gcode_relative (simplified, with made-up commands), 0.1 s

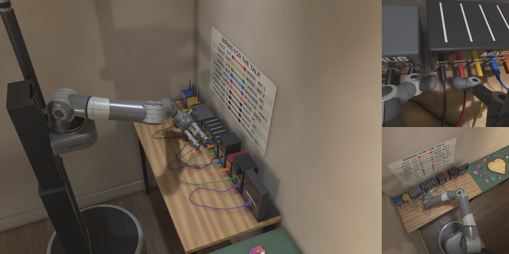R 739 110 42, 67 -17 -72, -15 -98 9, 25, tips 0 -26 156, 30 125 157, 0 22 160, -30 129 153. Base. Camera 156 -1349 1382, 26 72 -64, 94 -35 -1

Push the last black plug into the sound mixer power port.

G91 G1 X0.0 Y0.0 Z0.0 A0.0 B0.0 C0.0 S31.2
M100 (index) 0.0 0.5 -0.9
M100 (ring) 0.0 -1.2 0.7
